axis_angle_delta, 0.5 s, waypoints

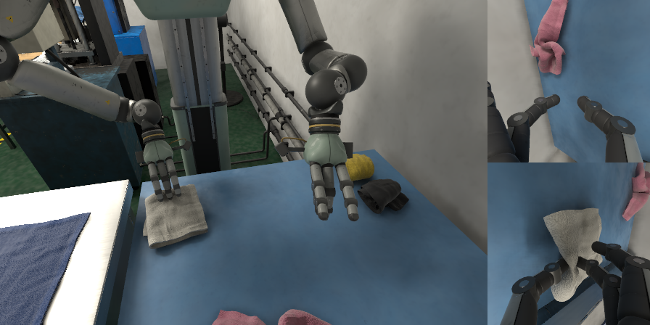R 380 -114 886, 67 14 -73, 71 14 69, 7, tips 0 -9 144, 23 41 146, 0 16 148, -23 41 146. L 609 212 999, 59 -16 -79, -76 21 -61, 24, tips 0 22 145, 23 -103 129, 0 -20 146, -23 -102 129. Base. Camera 904 4 1378, -77 14 -62, 19 98 -2

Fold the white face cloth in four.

right position: -1.0 0.0 -1.8; rotation: 0.28 -0.90 0.32 3.4; gripper: 0.0; thumb: 0.0 0.3 -0.1; index: 0.0 0.0 0.0; middle: 0.0 -0.9 -0.3; ring: 0.0 0.0 0.0
left position: 0.0 0.0 0.0; gripper: 2.4; thumb: 0.0 0.1 0.0; index: 0.0 0.0 0.0; middle: 0.0 0.0 0.1; ring: 0.0 0.0 0.0
base: 0.0 0.0 0.0
